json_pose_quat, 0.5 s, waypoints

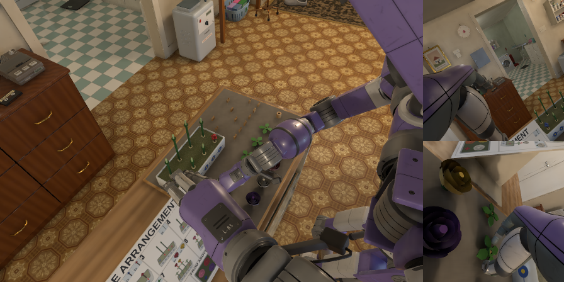R 450 78 33, 37 -20 -91, 49 87 0, 19, tips 15 24 125, 15 72 125, 7 44 74, -10 40 66. L 343 349 501, 40 -27 -88, -83 29 -47, 96, tips 15 12 123, 21 -106 124, 4 -106 125, -13 -107 122. Base. Camera 223 503 909, 33 -52 -78, -88 -46 -7
{"right": {"position": [0.450, 0.078, 0.033], "rotation": [0.208, 0.247, 0.945, -0.053], "gripper": 0.019, "thumb": [0.015, 0.024, 0.125], "index": [0.015, 0.072, 0.125], "middle": [0.007, 0.044, 0.074], "ring": [-0.010, 0.040, 0.066]}, "left": {"position": [0.343, 0.349, 0.501], "rotation": [0.094, -0.548, 0.799, -0.231], "gripper": 0.096, "thumb": [0.015, 0.012, 0.123], "index": [0.021, -0.106, 0.124], "middle": [0.004, -0.106, 0.125], "ring": [-0.013, -0.107, 0.122]}, "base": [0.000, 0.000, 0.000]}

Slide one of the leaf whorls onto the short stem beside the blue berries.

{"right": {"position": [0.450, 0.078, 0.029], "rotation": [0.208, 0.251, 0.944, -0.053], "gripper": 0.012, "thumb": [0.015, 0.029, 0.124], "index": [0.015, 0.066, 0.125], "middle": [0.005, 0.043, 0.073], "ring": [-0.010, 0.041, 0.065]}, "left": {"rotation": [0.100, -0.547, 0.798, -0.235]}, "base": [0.001, 0.000, 0.000]}
